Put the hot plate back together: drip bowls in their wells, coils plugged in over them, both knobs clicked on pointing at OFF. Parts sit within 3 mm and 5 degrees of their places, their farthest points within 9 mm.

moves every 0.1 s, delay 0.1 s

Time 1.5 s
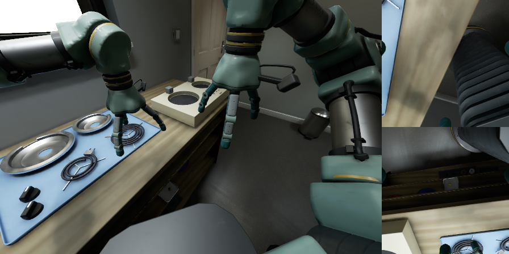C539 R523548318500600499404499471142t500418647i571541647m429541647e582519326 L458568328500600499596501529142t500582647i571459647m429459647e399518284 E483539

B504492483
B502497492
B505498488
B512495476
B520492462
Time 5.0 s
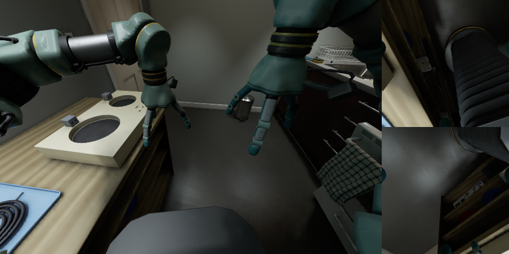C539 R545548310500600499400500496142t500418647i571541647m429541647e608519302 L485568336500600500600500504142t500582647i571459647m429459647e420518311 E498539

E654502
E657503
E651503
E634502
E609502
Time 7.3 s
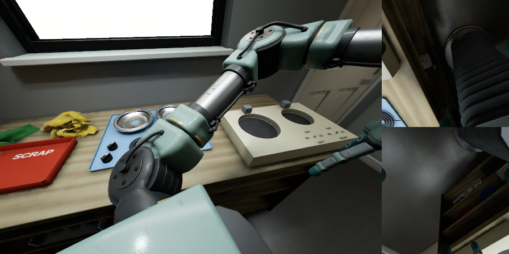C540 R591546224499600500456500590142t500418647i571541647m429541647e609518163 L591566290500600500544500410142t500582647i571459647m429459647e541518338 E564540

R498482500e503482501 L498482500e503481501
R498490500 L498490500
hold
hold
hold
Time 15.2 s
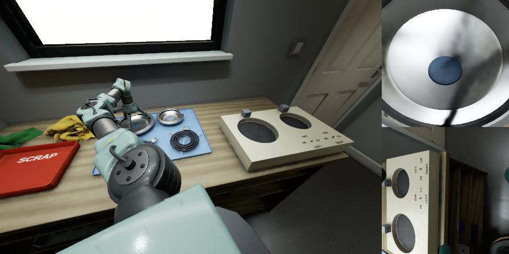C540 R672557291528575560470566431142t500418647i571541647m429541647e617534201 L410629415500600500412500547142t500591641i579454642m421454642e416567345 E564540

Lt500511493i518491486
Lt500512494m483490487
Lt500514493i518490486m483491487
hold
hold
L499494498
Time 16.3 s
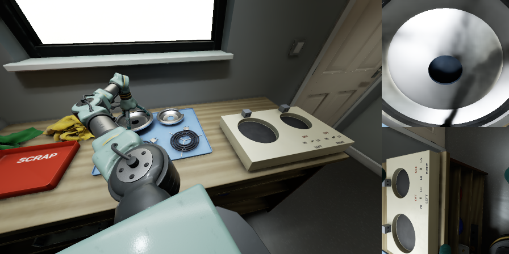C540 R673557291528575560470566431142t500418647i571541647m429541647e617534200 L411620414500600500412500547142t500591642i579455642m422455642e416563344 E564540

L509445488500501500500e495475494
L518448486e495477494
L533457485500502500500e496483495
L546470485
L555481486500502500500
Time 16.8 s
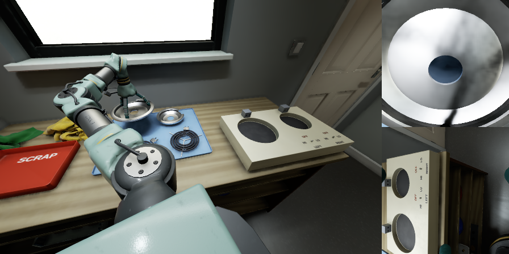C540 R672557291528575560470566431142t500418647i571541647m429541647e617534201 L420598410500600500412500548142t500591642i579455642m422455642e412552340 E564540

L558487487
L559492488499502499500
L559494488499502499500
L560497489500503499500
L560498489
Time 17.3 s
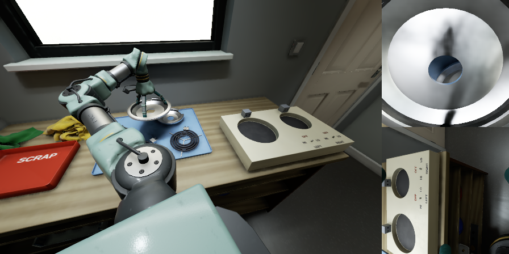C540 R672557291528575560470566431142t500418647i571541647m429541647e617534201 L446594404500600500414500551142t500591642i579455642m422455642e414552343 E564540

L560498489500502499500
L560498489500502500500
L560498489500502500500
L560498489500503500500
L559498489
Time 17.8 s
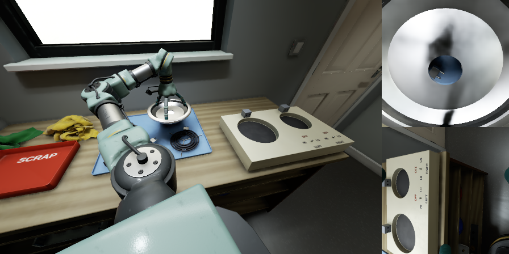C540 R672557291528575560470566431142t500418647i571541647m429541647e617534201 L475594400500600500415499553142t500591642i579455642m422455642e424553352 E564540

L559498489500502499500
L559498489500502499500
L560498489500503499500
L560498489
L560498489500502500500
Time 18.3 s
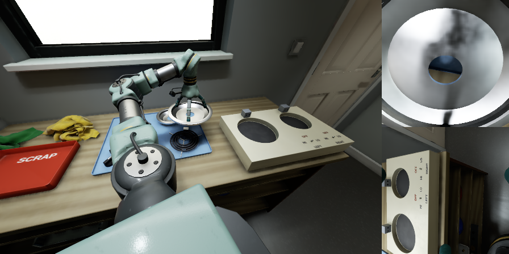C540 R672557291528575560470566431142t500418647i571541647m429541647e616534200 L503594396500600500418500557142t500591642i579455642m422455642e440554363 E564540

L559498489500502500500e552500517
Re499500504 L559498489500503500500e553498515
L559497489
L560497489500502499500
L560497489500502499500
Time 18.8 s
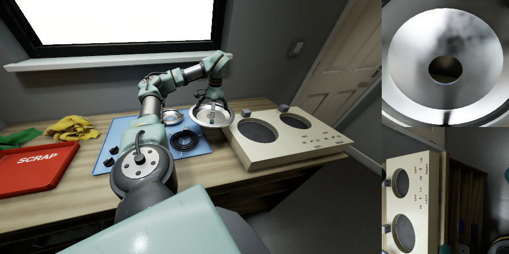C540 R672557291528575560470566431142t500418647i571541647m429541647e616534200 L531594392500600500419500559142t500591642i579455642m422455642e463554370 E564540

L560498489500502499500
L559498489501502500500
L559498489501502500500
L559497489
L559498489500502499500
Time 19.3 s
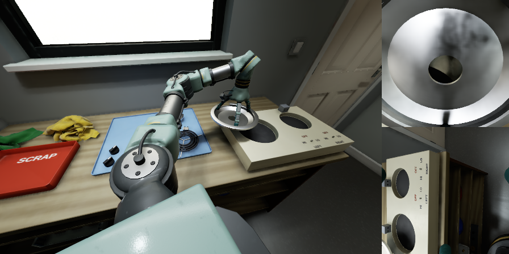C540 R672557291528575560470566431142t500418647i571541647m429541647e616533200 L559594388500600500421500562142t500591642i579455642m422455642e489553372 E564540

L557498489
L554498489
L546498490501501500500
L538497492
L527497494
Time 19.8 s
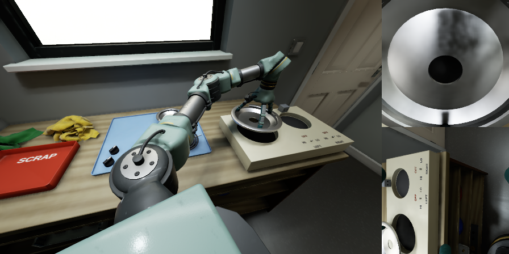C540 R671557291528575560470566431142t500418647i571541647m429541647e615533200 L584594384500600500423500563142t500591642i579455642m422455642e515551365 E564540

L517497495
L508498497
hold
L499498498500500499500
hold
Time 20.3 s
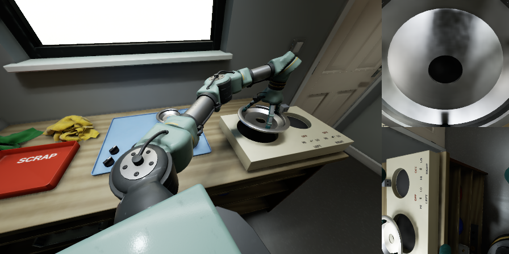C540 R671557291528575560470566431142t500418647i571541647m429541647e615533200 L590594383500600500423500563142t500591642i579455642m422455642e524549361 E564540

hold
L500505498
L500512499
L500524500
L500532501500501500500
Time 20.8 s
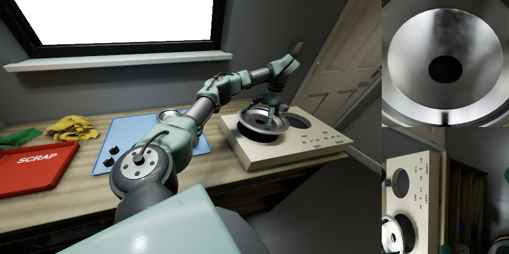C540 R671557291528575560470566431142t500418647i571541647m429541647e616533200 L591597383500600500423500563142t500591642i579455642m422455642e524551361 E564540

L499533500
L499527500
L499519499501500499500
L499514499
L498510498
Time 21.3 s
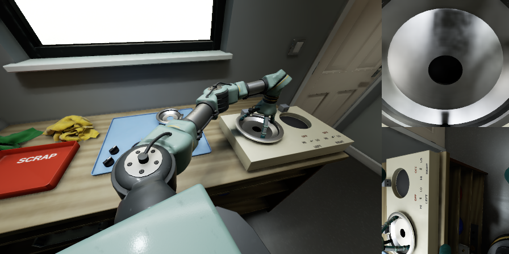C540 R671557291528575560470566431142t500418647i571541647m429541647e615533200 L591611384501600500423500564142t500591642i579455642m422455642e523559362 E564540

L498508498500500500500
L499505498
hold
hold
hold
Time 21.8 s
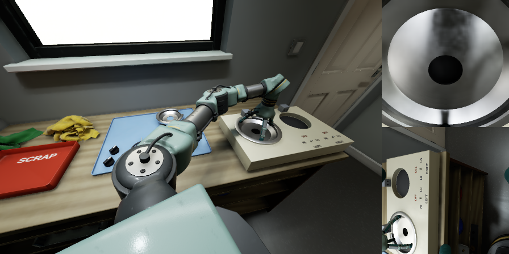C540 R671557291528575560470566431142t500418647i571541647m429541647e616533200 L591614384500600500423500564142t500592642i580456642m422455642e523562362 E564540

Lt500489504i488506505m512507505
L498498499t500478505i481509505m519511505
hold
L499499498t500483503i486507502m514508502
L499492498t500494500i490506500m511506500
L498484498i491506500m504503500
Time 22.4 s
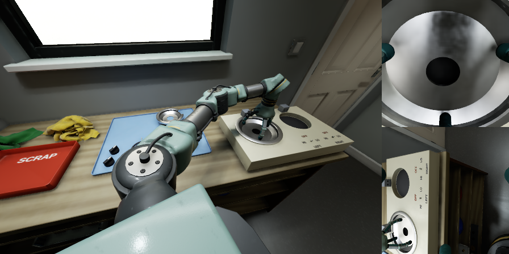C540 R671557291528575560470566431142t500418647i571541647m429541647e616533200 L591614384500600500423500564125t500571647i561464647m440465647e523562362 E564540

L493471500500501500500t500497500i497502500m504503500
L486463502500502500500t500495500i496502500m502502500
L470461509500504500500t500493500
L453467515500505500500t500495501i489506500m511506500
L440477520500507500500t500479500i469518496m531517496
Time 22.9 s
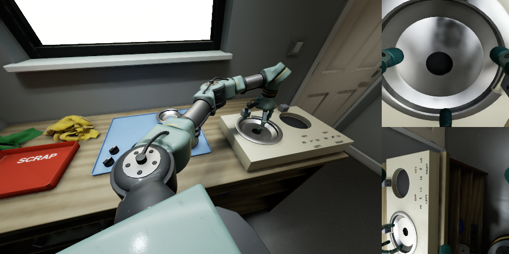C540 R671557291528575560470566431142t500418647i571541647m429541647e615533200 L586602386501600500425500566108t500564647i553469647m447470646e518555364 E564540

L434486522500508500500t500498500i499501500m501500500
L433494523500510500500t500502499i510495500m490494500
L433499523500510500500
L433501522500511501500
L433502522500511501500
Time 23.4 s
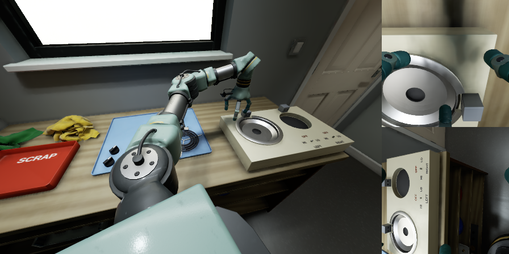C540 R672557291528575560470566431142t500418647i571541647m429541647e616533200 L557596397501600501434500575099t500559647i549472647m451472647e491552371 E564540

L433502522500512501500
L433503522500512500500
L433503522500513500500
L433503523500512500500
L433503523500512501500
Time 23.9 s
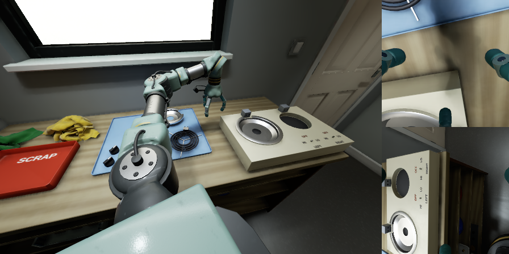C540 R672557291528575560470566431142t500418647i571541647m429541647e616533200 L526598408501600500450500587104t500560647i552471647m448470646e466553371 E564540

L433503523500512501500
L434503522500512500500
L434502522500512500500
L433502523501511500500
L433502523501510501500
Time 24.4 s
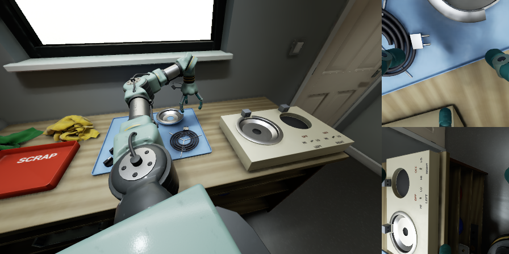C540 R672557291528575560470566431142t500418647i571541647m429541647e616534200 L496601419501600500468501595104t500560647i552471647m448470646e449554366 E564540

L434503523501509501500
L436503521500509501500
L442502519500507500500
L451501515500506500500
L465500511
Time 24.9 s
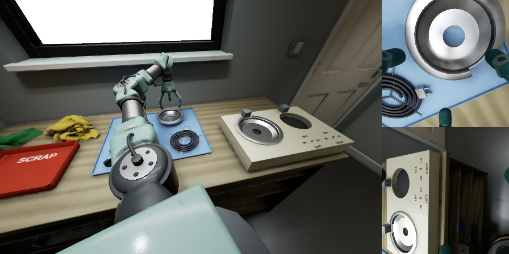C540 R672557291528575560470566431142t500418647i571541647m429541647e617534200 L466603430501600499482501598104t500560647i552471647m448470646e443555364 E564540

L477500507501502501500
L488499503501501501500
hold
hold
hold
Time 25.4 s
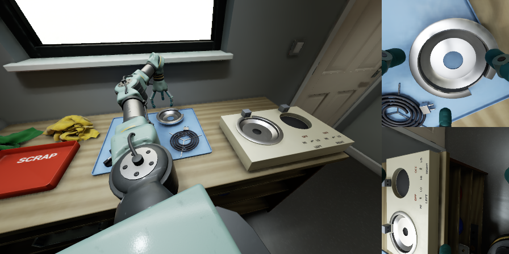C540 R672557291528575560470566431142t500418647i571541647m429541647e616534200 L455603434500600500485500599104t500560647i552471647m448470646e444554364 E564540

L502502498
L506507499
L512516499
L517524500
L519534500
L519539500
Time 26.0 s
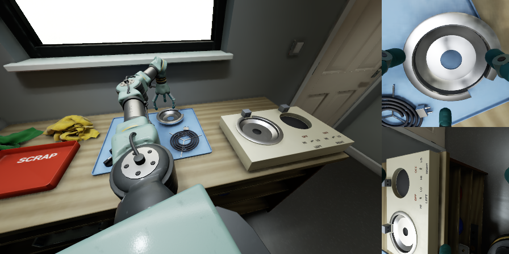C540 R672557291528575560470566431142t500418647i571541647m429541647e617534200 L459609434500600500485500599104t500560647i552470647m448470646e445555365 E564540

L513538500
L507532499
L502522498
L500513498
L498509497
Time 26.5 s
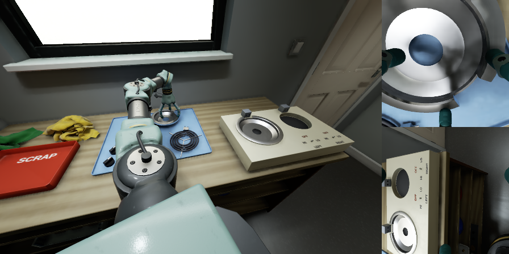C540 R672557291528575560470566431142t500418647i571541647m429541647e616534200 L465625435500600500485500599105t500561647i552470647m447471646e448558366 E564540

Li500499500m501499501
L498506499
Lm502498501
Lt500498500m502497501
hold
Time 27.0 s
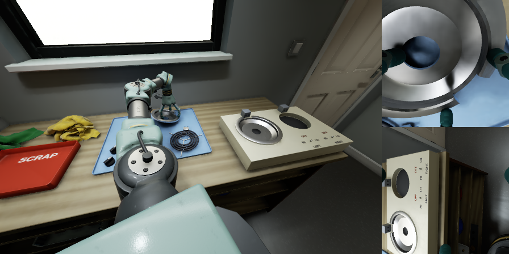C540 R672557292528575560470566431142t500418647i571541647m429541647e616534202 L465626436501600501485499599105t500561646i552471647m447471646e448558367 E564540

L498502498
L498496498t500498501i499499500
L497485498m502498501
L496472497
L493458495
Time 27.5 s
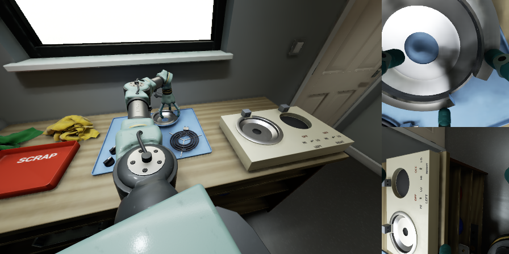C540 R672557292528575560470566431142t500418647i571541647m429541647e616533200 L465623435500600500485500599104t500559647i552469647m449469647e448557366 E564540

L489452493t500501500i500501500m499501500
L483456493
L480466494
L482478495
L487487496
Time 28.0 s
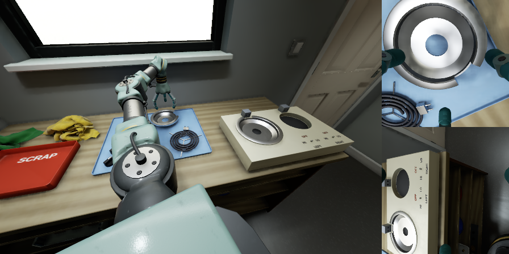C540 R672557291528575560470566431142t500418647i571541647m429541647e616534200 L458605434500600500485500599104t500560647i552470646m448470647e444555365 E564540

L493493497
hold
hold
hold
hold
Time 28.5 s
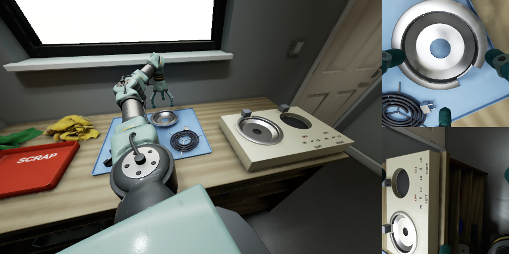C540 R672557291528575560470566431142t500418647i571541647m429541647e616534200 L456603433500600500485500599104t500560647i552470646m448470647e443554364 E564540

L499503497
L499509496
L499518494
L500526493
L500535492
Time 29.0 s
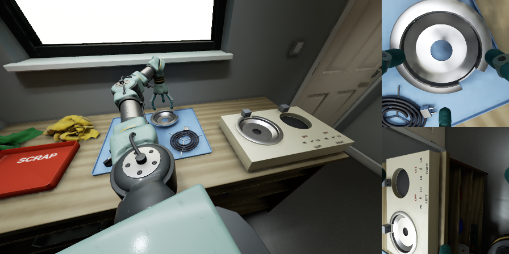C540 R672557291528575560470566431142t500418647i571541647m429541647e616534200 L456608432500600500485500599104t500560647i552470646m448470647e441555363 E564540

Re499501504 L499540492e495509498
L499537494
L500530496
L500521498
L500513498
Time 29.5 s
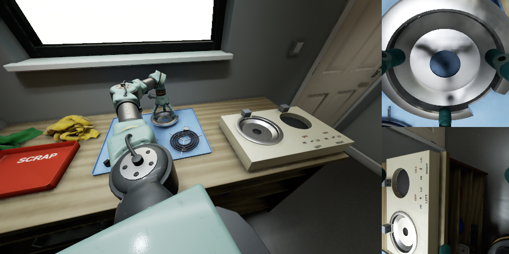C540 R672557291528575560470566431142t500418647i571541647m429541647e617534200 L456625430500600500485500599104t500560647i552470646m448470647e438558361 E564540

L499505498
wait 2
L500498498
hold
Lt500510500i509495500m490495500
hold
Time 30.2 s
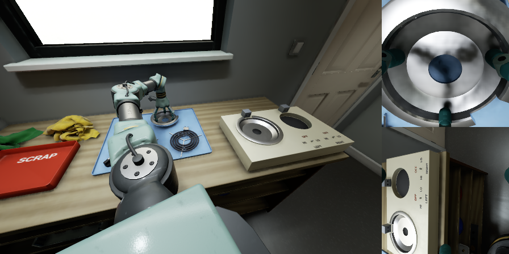C540 R672557291528575560470566431142t500418647i571541647m429541647e617534200 L456628430500600500485500599104t500560647i552470646m448470647e439558362 E564540

Lt500510500i508495500m491495500
Lt500511499i508495500m489494499
Lt500512498i509494499m487492497
Lt500514497i512493498m484490495
Lt500515496i516491495m480487492
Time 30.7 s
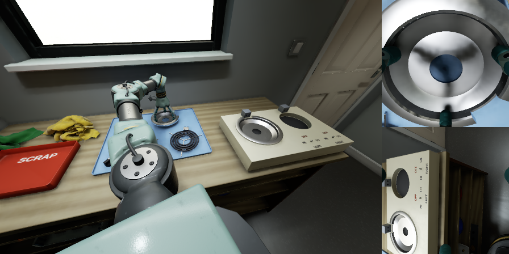C540 R672557291528575560470566431142t500418647i571541647m429541647e616534201 L456627430500600500485500599118t500568648i556467648m442467648e439558362 E564540

Lt500517495i520489493m479486491
Lt500518494i522488492
hold
hold
L499499498
L499496498
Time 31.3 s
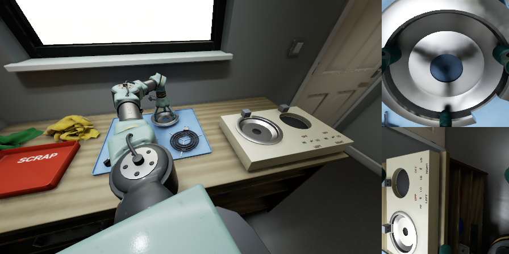C540 R672557292528575560470566431142t500418647i571541647m429541647e616534201 L456627430500600500485500599118t500569647i557468648m442467648e439558362 E564540

L499491499
L499485498
L500479495
L500474493
L501473491t500494503i499501501m502503502
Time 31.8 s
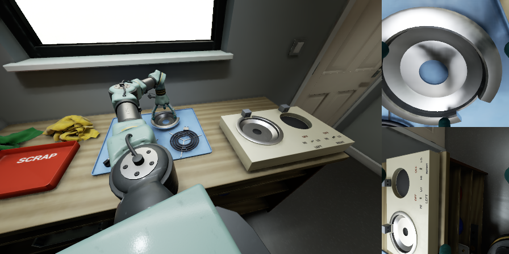C540 R672557291528575560470566431142t500418647i571541647m429541647e616534200 L456622429500600500485500599142t500583643i572458644m427456643e438558361 E564540

L502475489m510507505
L501481490
Lt500497501
L500496497i498501501
hold
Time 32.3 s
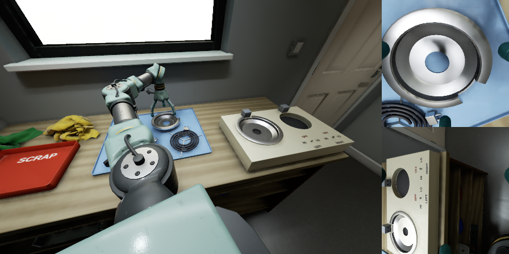C540 R672557291528575560470566431142t500418647i571541647m429541647e617534200 L456614427500600500485500599137t500575647i567462646m433461646e434556359 E564540

L500498498i497501500m503502500
Lt500488501i493504500m508505500
Lt500477503i493504500
Lt500477503i493504500m506504500
Lt500481500
Lt500488498
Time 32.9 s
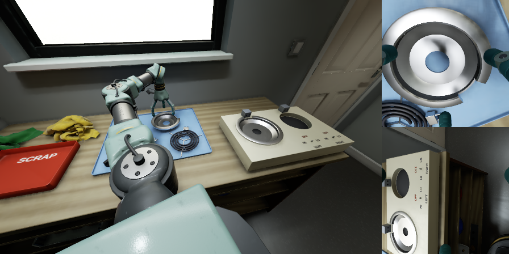C540 R672557291528575560470566431142t500418647i571541647m429541647e616534200 L457614426500600500485500599111t500555650i559466647m442466646e434556359 E564540

Lt500491497
Lt500494498
hold
hold
hold
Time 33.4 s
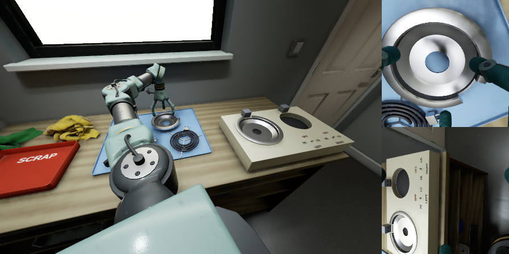C540 R672557291528575560470566431142t500418647i571541647m429541647e616534200 L457614426500600500485500599099t500540647i557467647m443467647e434556359 E564540

L501502498500501500500
L502507498500502500500
L504516498500505500500
L505523498500507500500
L504525498500506500500
